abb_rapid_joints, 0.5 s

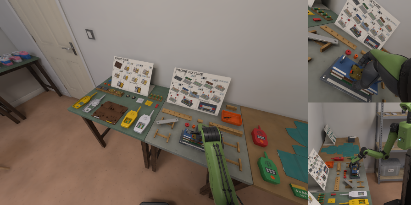R joints 6 14 111 -83 26, 506 -255 66, 1 2 -100, 93 -38 0, 53, tips 15 13 125, 23 81 125, 7 81 125, -11 43 56. Torso joints 719. Base. Camera 133 2 699, 73 2 -69, 2 -100 0
MoveAbsJ [6.3,13.9,111.3,-82.8,25.6], vmax, fine, tool0;
g_MoveTo 53.5;
Set_thumb [15.2,12.7,124.5];
Set_index [23.5,81.2,125.2];
Set_middle [6.5,81.2,125.5];
Set_ring [-10.7,43.1,55.9];
Set_torso [719.0];
Set_base [0.0,0.0,0.0];

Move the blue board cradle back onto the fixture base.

MoveAbsJ [6.2,13.8,111.2,-82.6,25.6], vmax, fine, tool0;
g_MoveTo 68.6;
Set_thumb [15.1,3.2,124.6];
Set_index [23.6,89.4,125.2];
Set_middle [6.6,89.4,125.6];
Set_ring [-10.7,41.1,60.0];
Set_base [-0.2,0.0,0.0];
